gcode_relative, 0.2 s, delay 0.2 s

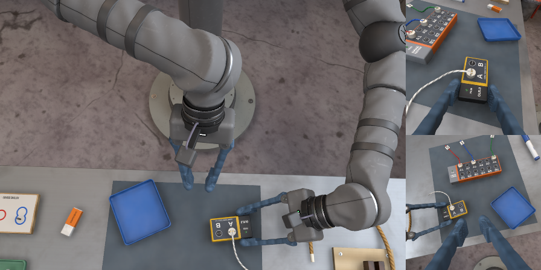R 654 127 187, 44 4 -90, 9 -100 0, 21. L 697 239 24, 22 -73 -65, -96 -28 0, 49. Camera 810 166 843, -35 -7 -93, -19 98 0

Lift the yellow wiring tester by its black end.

T1 G91 G1 X2.3 Y6.5 Z-3.0
T2 G91 G1 X-0.1 Y-0.5 Z13.4 A0.6 B-3.0 C-1.5 S38.6
